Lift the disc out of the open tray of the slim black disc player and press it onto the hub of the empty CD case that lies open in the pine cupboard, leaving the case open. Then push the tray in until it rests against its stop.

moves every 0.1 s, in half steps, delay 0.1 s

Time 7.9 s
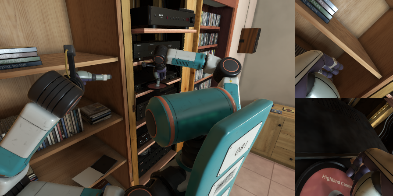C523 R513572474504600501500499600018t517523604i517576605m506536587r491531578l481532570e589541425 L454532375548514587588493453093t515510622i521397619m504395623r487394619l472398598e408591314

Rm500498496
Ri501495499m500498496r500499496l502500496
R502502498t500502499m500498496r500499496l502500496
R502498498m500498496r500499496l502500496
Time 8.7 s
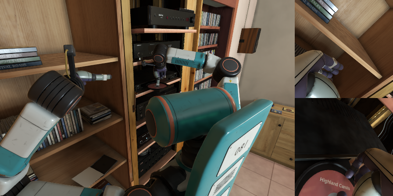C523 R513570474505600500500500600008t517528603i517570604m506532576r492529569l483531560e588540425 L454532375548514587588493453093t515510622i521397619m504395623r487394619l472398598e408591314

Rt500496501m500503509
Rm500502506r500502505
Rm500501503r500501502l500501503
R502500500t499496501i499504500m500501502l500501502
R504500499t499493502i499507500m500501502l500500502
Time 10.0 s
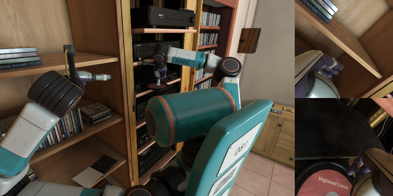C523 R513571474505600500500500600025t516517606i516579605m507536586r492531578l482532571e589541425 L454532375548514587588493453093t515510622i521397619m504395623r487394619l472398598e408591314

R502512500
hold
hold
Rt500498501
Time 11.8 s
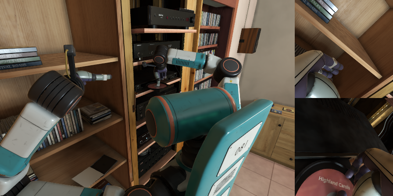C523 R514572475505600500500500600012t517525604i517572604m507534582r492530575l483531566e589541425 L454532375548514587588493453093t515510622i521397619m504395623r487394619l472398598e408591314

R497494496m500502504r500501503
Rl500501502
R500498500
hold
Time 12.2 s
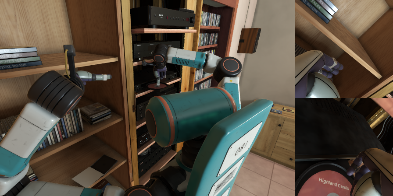C523 R513570475504600501500499600025t516517607i516579605m507536587r491531578l482533570e589540425 L454532375548514587588493453093t515510622i521397619m504395623r487394619l472398598e408591314

Rl500500501
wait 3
R502502498
R501504496500502498500
R501508496
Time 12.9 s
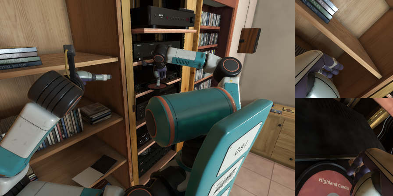C523 R513571474505600501501499600025t516517607i516579605m507536587r491531579l482533570e589540425 L454532375548514587588493453093t515510622i521397619m504395623r487394619l472398598e408591314

R502512498500500500500
hold
R502506502
hold
Rt500499500
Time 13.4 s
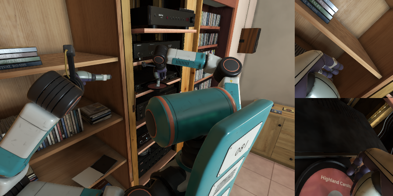C523 R513572474504600501501499600025t516518606i516579605m507536587r491531579l482533570e589541425 L454532375548514587588493453093t515510622i521397619m504395623r487394619l472398598e408591314

Rt500501499i500498500
R501508504t500504498i500495500
R501510504
R501508504t501504498i501495500
R501508504t500501500i500499500r500500499
Rt500503500i501496499m500499497r500499497l501499498
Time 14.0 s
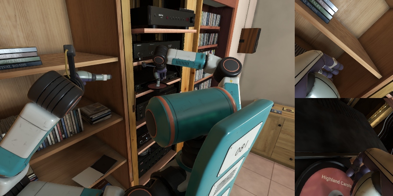C523 R513572474504600502501498600019t517522604i517575605m507536587r491531578l482533570e589541425 L454532375548514587588493453093t515510622i521397619m504395623r487394619l472398598e408591314

Rt500504500i501495499m500498496r500499496l502499496
Rm500498496r500499496
Rt500505499i501494499m500498496r500499496l502499496
Rm500498496r500499496l501499496
R500504502m500499496r500499496l501499496
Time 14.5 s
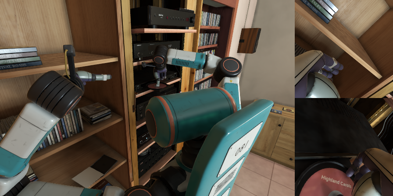C523 R513572474504600501501499600017t517522604i517575605m507534581r492530573l483531564e589541425 L454532375548514587588493453093t515510622i521397619m504395623r487394619l472398598e408591314

R500500502m500499496r500499496l501499496
R500496500t500504499i500495499m500499496r500499496l501500497
R500492498t500503499i500496499m500499496r500499496l500500497
R501488496t500498501i500501501m499504510r500501503l499503511
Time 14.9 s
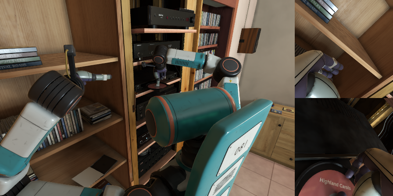C523 R513572475505600501501499600009t517527603i517571605m507532576r492528569l484530559e589540425 L454532375548514587588492453093t515510622i521397619m504395623r487394619l472398598e408591314

R501486496m500503509
R502488498t500497501m500502504r500501504l499502509
Rm500501503r499501503
R500498500m500501503r499501503
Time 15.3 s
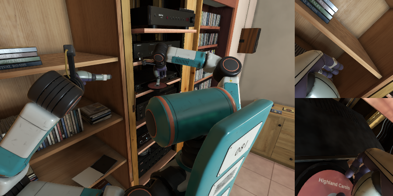C523 R513570475505600501501499600014t517525604i517572606m507535583r492530576l482532569e589540424 L454532375548514587588493453093t515510622i521397619m504395623r487394619l472398598e408591314

Ri500499500
hold
Rt500498500i500501500
R502500498498500498500t499496501i499505500
R502500498493500495500t499493502i499508499
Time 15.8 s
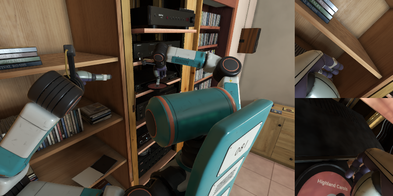C523 R513570474505600500501500600017t517523605i517573606m507536586r491531578l482532570e588540424 L454532375548514587588493453093t515510622i521397619m504395623r487394619l472398598e408591314

R500502498
hold
R502502498
R502502498
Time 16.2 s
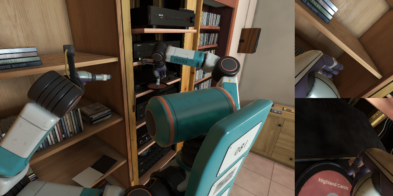C523 R513570474507600498501502600025t516517606i516579605m507536586r491531578l482532570e587540424 L454532375548514587588492453093t515510622i521397619m504395623r487394619l472398598e408591314

R502504500
R500504500
R500508500
R500510500
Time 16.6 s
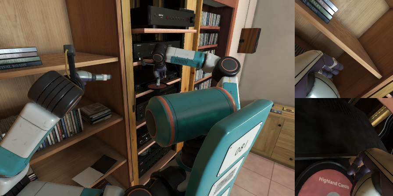C523 R513571474507600498501502600025t516517606i516580605m507536586r491531578l482532570e588540425 L454532375548514587588492453093t515510622i521397619m504395623r487394619l472398598e408591314

R502512500
R502510500
R502512500i500499501
hold
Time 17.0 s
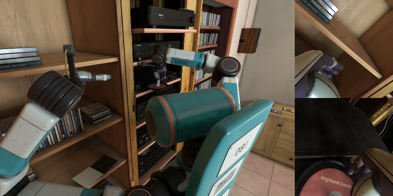C523 R513572474506600499501501600025t516518606i516580605m507536586r491531578l482532570e588540425 L454532375548514587588493453093t515510622i521397619m504395623r487394619l472398598e408591314

hold
Rt501503499i501496501
Rt501504498i501494500
R502512502t501504498
Rt500504499
Ri500496501
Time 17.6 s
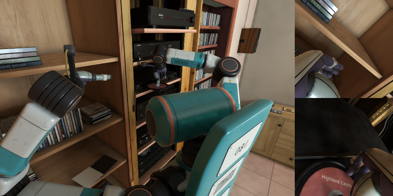C523 R513572475506600499501501600018t517523604i517577604m507536586r491531578l482532570e588540425 L454532375548514587588493453093t515510622i521397619m504395623r487394619l472398598e408591314

hold
Ri500500501
Rt500503499i500497500m500499497r500499497l501500498
Ri500496500m500498496r500499496l502499496
Rm500498496r500499496
R500508500t500502500m500498496r500499496l502499496
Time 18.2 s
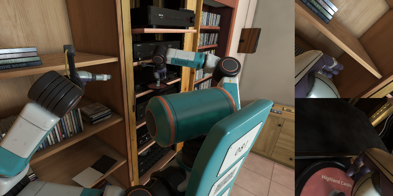C523 R513572475506600499501501600014t517526603i517575603m507534583r491530575l483531567e588540425 L454532375548514587588493453093t515510622i521397619m504395623r487394619l472398598e408591314

Rm500498496r500499496l501499496
Rm500499496r500499496l501499496
Ri500497500m500499496r500499496l501500497
Rm500499496r500499496l501500498
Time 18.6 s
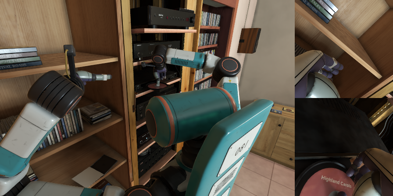C523 R513572475506600499501501600011t517527603i517575603m507532577r492529570l483530561e588540425 L455532375548514587588493453093t515510622i521397619m504395623r487394619l472398598e408591314

R499506496m500500498
R499500496t500496501i500500501m500501503r500501502l500500502
R500494498t500492503i500504502m500503509r500502505l499502508
R500492500500500502500t499490503i499506502m500503509r500501505l499501507
R500492502m500503507r500501503
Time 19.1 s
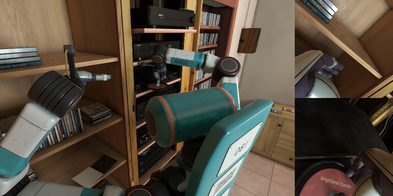C523 R513572475507600498501502600018t517522605i517576605m507534582r492530574l483531565e588540425 L454532375548514587588493453093t515510622i521397619m504395623r487394619l472398598e408591314

Rr500501503l500501502
Rt500499500l500501502
Rl500501502
Rl500501503
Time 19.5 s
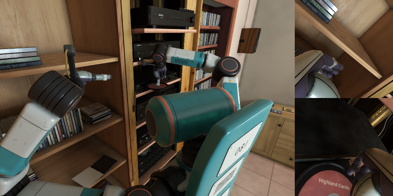C523 R513571475506600499501501600026t516517607i516579605m507536587r492531578l482532570e588540425 L454532375548514587588493453093t515510622i521397619m504395623r487394619l472398598e408591314

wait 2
R501500496
R501502494500498502500
R501506496
R502508500
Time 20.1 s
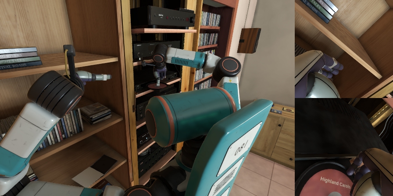C523 R513572474505600499500501600026t516517607i516579605m507536587r492531578l482532570e589540425 L454532375548514587588493453093t515510622i521397619m504395623r487394619l472398598e408591314

R502508500
hold
Ri500499500
hold
R500506502
R501506506
R501506508
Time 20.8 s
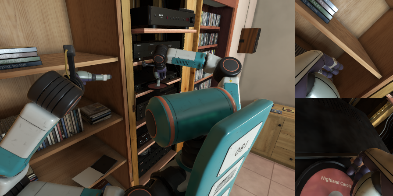C523 R513572474505600499500501600025t516517606i516579605m507536587r492531578l482532570e589540425 L454532375548514587588493453093t515510622i521397619m504395623r487394619l472398598e408591314

hold
hold
R501506504
hold
Ri501499501
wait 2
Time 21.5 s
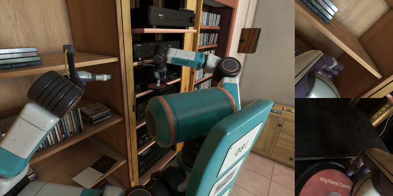C523 R513572475505600499500501600025t516517607i517578605m507536587r492531578l482532570e589541425 L454532375548514587588493453093t515510622i521397619m504395623r487394619l472398598e408591314

hold
hold
hold
Ri500501501
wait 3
R500506502500500500500
R501506504502500500500
R501506506504500499500
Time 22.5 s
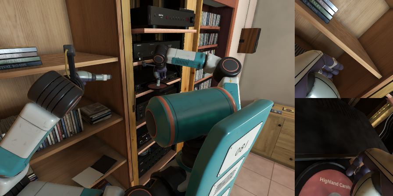C523 R513572475504600500500500600024t516517607i517577606m507536587r492531578l482532570e589540425 L454532375548514587588493453093t515510622i521397619m504395623r487394619l472398598e408591314

R501506506504500499500
R501506506
R501506506502500500500
hold
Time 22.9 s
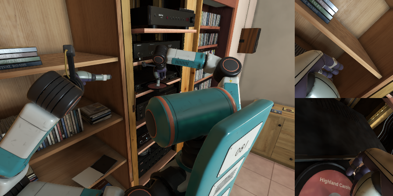C523 R513572476504600502500498600025t516517606i517578606m507536587r492531578l482532570e589540425 L454532375548514587588493453093t515510622i521397619m504395623r487394619l472398598e408591314

hold
hold
R500500502
hold
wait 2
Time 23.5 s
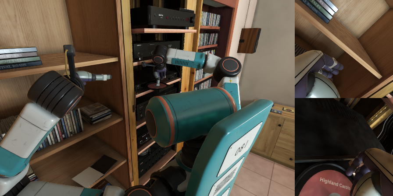C523 R513572476505600502500498600025t516517607i517578606m507536587r492531578l482532570e589540425 L454532375548514587588493453093t515510622i521397619m504395623r487394619l472398598e408591314

Ri500500501
Ri501499501
hold
Ri501499501
Ri501497499
hold
hold
Ri501499500
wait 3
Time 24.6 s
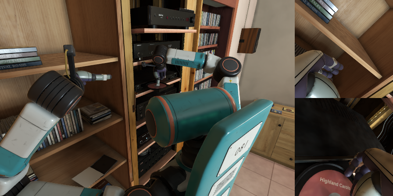C523 R513572476505600502500498600022t516517607i519573606m507536587r492531578l482532570e589540425 L454532375548514587588493453093t515510622i521397619m504395623r487394619l472398598e408591314

R502502500
R502504500498500500500
hold
hold
Ri501499501
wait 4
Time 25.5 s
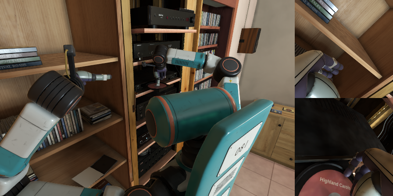C523 R513572476504600502500498600022t516517607i520573607m507536587r492531578l482532570e589540425 L454532375548514587588493453093t515510622i521397619m504395623r487394619l472398598e408591314

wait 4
R500504500500500500500
R500504498502500500500
hold
hold
hold
Ri501498501
hold
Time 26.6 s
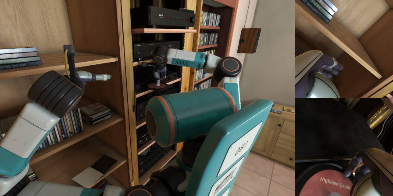C523 R513572476504600503500497600022t516517606i521572607m507536587r492531578l482532570e589540425 L454532375548514587588493453093t515510622i521397619m504395623r487394619l472398598e408591314

R500504500
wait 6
R500502498
R500500498502500500500e501508508
R500498498e502512512
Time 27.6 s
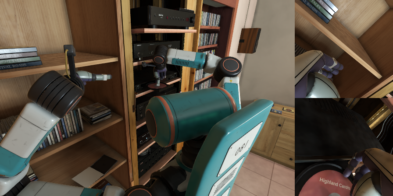C523 R513572476504600503500497600022t516517607i521572608m507536587r492531578l482532570e589541425 L455532375548514587588493453093t515510622i521397619m504395623r487394619l472398598e408591314

R500496500e500510510
R500494500
R500492500
Ri501498501
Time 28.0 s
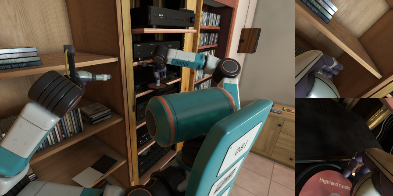C523 R513571476504600504500496600022t516517607i521571608m507536587r492531578l482532570e589542426 L454532375548514587588493453093t515510622i521397619m504395623r487394619l472398598e408591314

hold
hold
hold
R502496500
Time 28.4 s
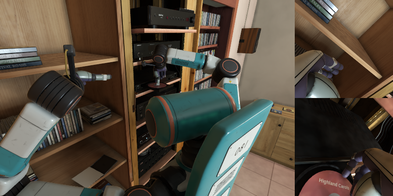C523 R513571476504600504500496600022t516517607i522571610m507536587r492531578l482532570e589542426 L454532375548514587588493453093t515510622i521397619m504395623r487394619l472398598e408591314

R502494498
R500494498
Ri501498500
hold
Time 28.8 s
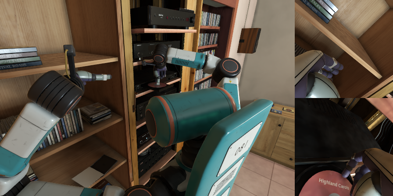C523 R513570476504600504500496600022t516517607i522571610m507536587r492531578l482532570e589542426 L454532375548514587588493453093t515510622i521397619m504395623r487394619l472398598e408591314

hold
Ri500499501
hold
hold
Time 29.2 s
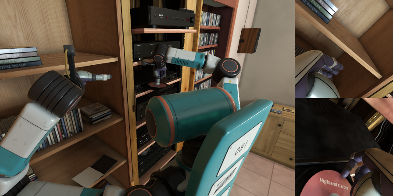C523 R513570476504600504500496600022t516516607i523571611m507536587r492531578l482532570e589542426 L454532375548514587588493453093t515510622i521397619m504395623r487394619l472398598e408591314

hold
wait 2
Ri500498500
hold
hold
